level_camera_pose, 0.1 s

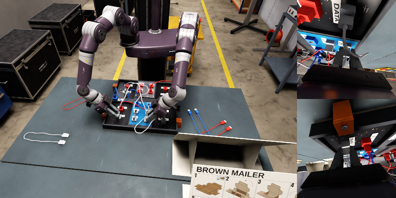R -178 767 684, 64 76 -7, 10 0 99, 23. L 5 749 650, -57 82 6, -11 0 -99, 23. Base. Camera 837, 0 69 72, 100 0 0
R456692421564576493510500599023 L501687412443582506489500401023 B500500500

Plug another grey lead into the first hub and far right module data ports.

R456693421564577493510500599000 L501689412444582506489500401013
